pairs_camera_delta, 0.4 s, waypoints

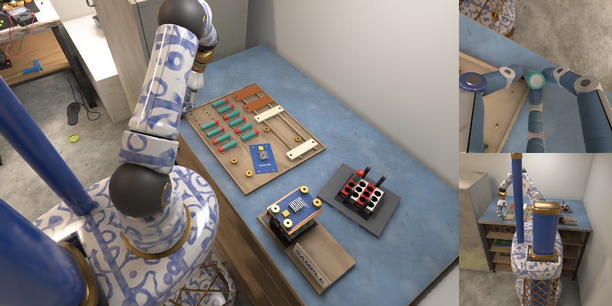R -173 -161 1006, -41 76 50, -54 -64 55, 22, tips 0 -25 147, 14 9 146, -12 8 145. Base. Camera 1597, 2 -61 -79

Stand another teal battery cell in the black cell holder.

position x=-1 y=-4 z=-17 rotation rx=+15.0 ry=+15.1 rz=-12.7 grip=+6 thumb thumb_x=+0 thumb_y=+3 thumb_z=+0 index index_x=+4 index_y=+3 index_z=+0 middle middle_x=-5 middle_y=+3 middle_z=+1 | base forward=+0 left=+0 turn_left=+0.0
